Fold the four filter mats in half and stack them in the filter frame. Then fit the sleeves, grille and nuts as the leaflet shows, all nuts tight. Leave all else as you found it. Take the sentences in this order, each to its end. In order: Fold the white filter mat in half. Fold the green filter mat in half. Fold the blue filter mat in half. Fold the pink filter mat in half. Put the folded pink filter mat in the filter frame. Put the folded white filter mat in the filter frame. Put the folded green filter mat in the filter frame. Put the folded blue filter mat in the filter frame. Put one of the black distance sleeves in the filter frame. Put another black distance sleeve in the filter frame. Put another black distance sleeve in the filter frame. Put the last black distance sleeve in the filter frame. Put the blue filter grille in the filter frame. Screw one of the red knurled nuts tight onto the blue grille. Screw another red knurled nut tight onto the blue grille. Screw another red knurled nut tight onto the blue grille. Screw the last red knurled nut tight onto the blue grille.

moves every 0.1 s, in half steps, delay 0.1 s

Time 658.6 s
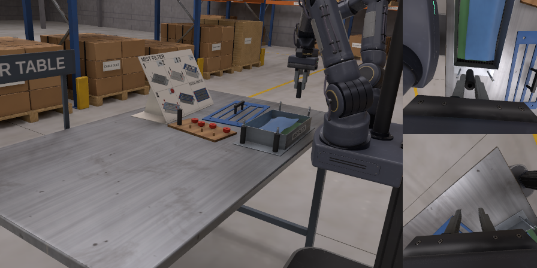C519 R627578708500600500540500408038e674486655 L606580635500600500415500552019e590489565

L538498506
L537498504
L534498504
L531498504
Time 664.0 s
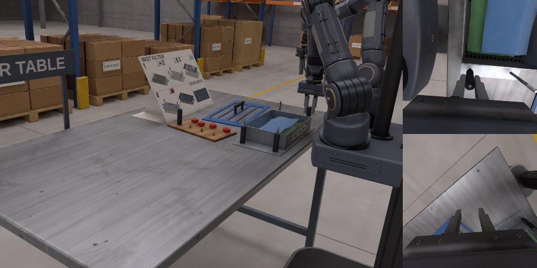C519 R627578708500600500540500408038e674486655 L619607638500600500415500553019e596497583

L500510497
L500510497
L500510497
L500510497
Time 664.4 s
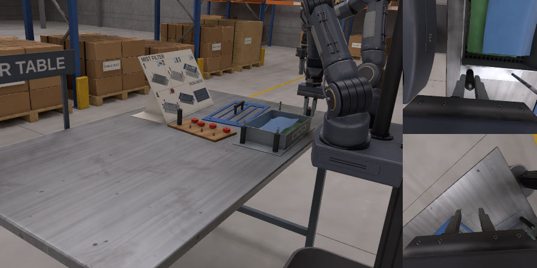C519 R627578708500600500540500408038e674486655 L619609638500600500415500553019e596498584

L500510497
L500510497
L500510497
L500510497
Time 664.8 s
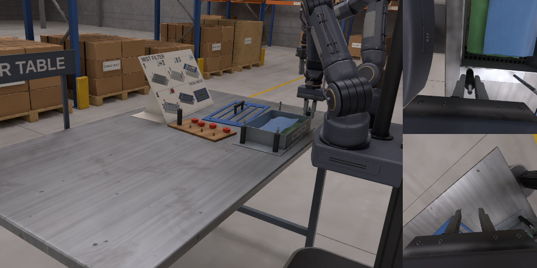C519 R627578708500600500540500408038e674486655 L619612639500600500415500553019e597499586

L500510497
L500510497
L500498497
hold
hold
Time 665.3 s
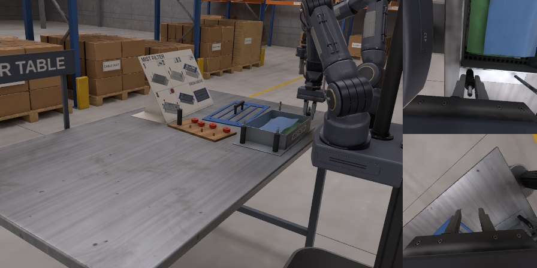C519 R627578708500600500540500408038e674486655 L619613638500600500415500553019e597499587

hold
hold
hold
L500498497500500500515
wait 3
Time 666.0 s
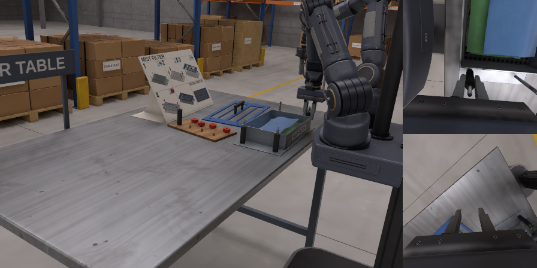C519 R627578708500600500540500408038e674486655 L619613639500600500415500553019e597499586

hold
hold
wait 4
L500486497
L500472497
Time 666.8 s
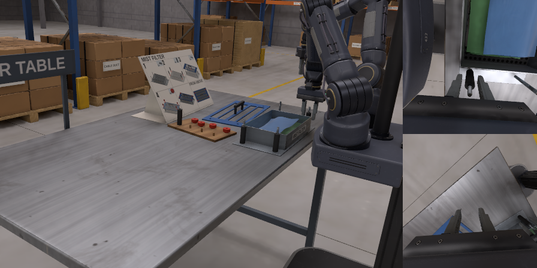C519 R627578708500600500540500408038e674486655 L619612638500600500415500553034e597499586

L502464499
L502462496
L500460497
L500460497
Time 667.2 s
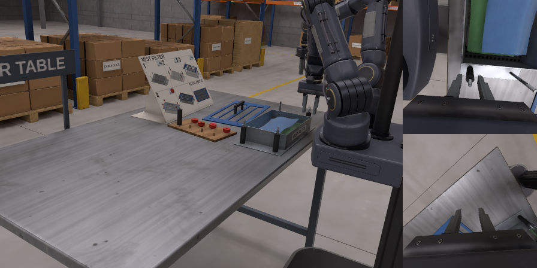C519 R627578708500600500540500408038e674486655 L619605638500600500415500553034e596497583

L500462497
L500464497
L502470499
L500478497
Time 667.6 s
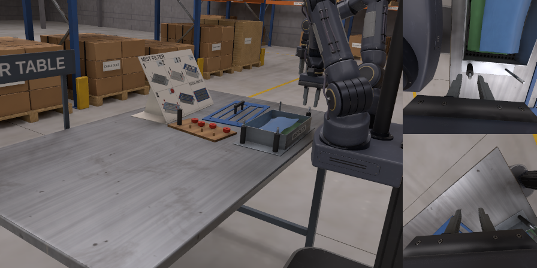C519 R627578708500600500540500408038e674486655 L619598638500600500415500553034e596494579

L498484497
L495490497
L489492496
L483492495
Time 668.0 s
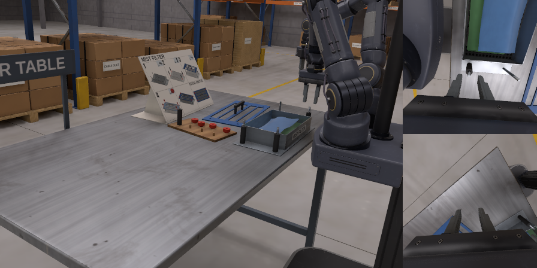C519 R627578708500600500540500408038e674486655 L618595638500600500415500553034e596493577

L478490495
L472490494
L465492492
L460492491
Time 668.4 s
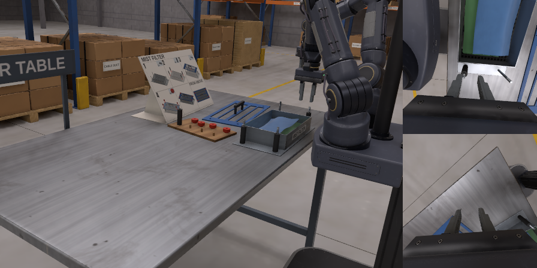C519 R627578708500600500540500408038e674486655 L613593638500600500415500553034e593492575

L451492490
L447492491
L441492490
L439492490
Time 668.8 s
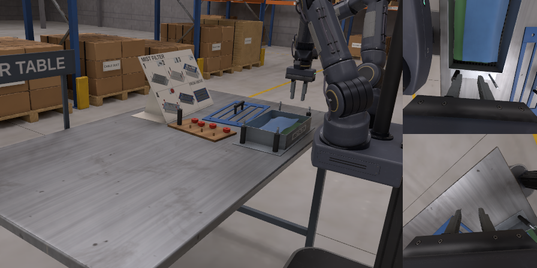C519 R627578708500600500540500408038e674486655 L602592636500600500415500553034e589492571

L433492489
L430494489
L424494488
L426494487
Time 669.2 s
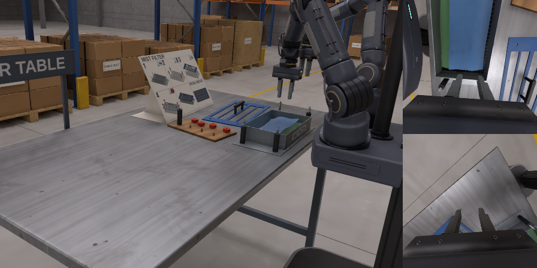C519 R627578708500600500540500408038e674486655 L588590635500600500415500553034e583492567

L423494487
L420496486
L419496488
L422496488
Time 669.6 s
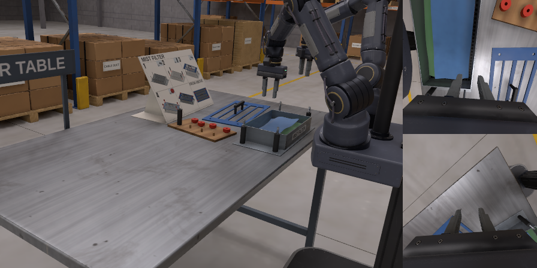C519 R627578708500600500540500408038e674486655 L572590632500600500415500553034e577494563

L424496488
L429498487
L432498488
L433500489
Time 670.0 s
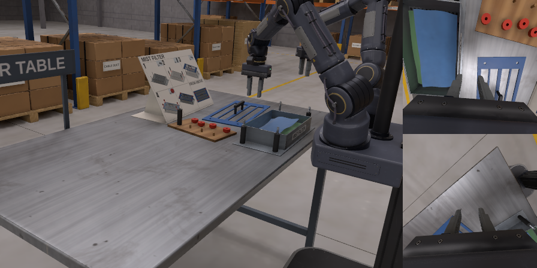C519 R627578708500600500540500408038e674486655 L556589630500600500415500553034e572496561

L434500488
L432500488
L429498487
L424500488
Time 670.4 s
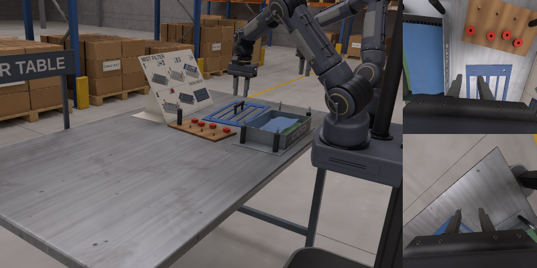C519 R627578708500600500540500408038e674486655 L541589628500600500415500553034e567499560

L424502488
L422502488
L422502488
L422502488
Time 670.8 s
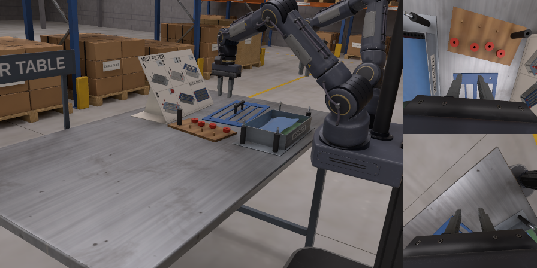C519 R627578708500600500540500408038e674486655 L525590626500600500415500553034e561505561

L424504488
L426506487
L429506487
L433504489
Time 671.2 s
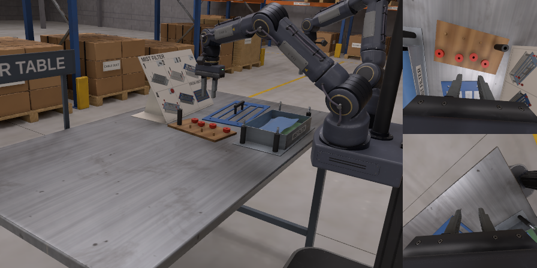C519 R627578708500600500540500408038e674486655 L509591624500600500415500553034e555512563

L437504491
L440506492
L447508491
L451508490
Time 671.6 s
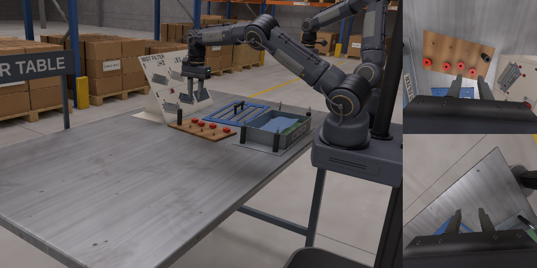C519 R627578708500600500540500408038e675486655 L496592623500600500415500553034e550521566

L458508492
L464508493
L469508494
L475508494
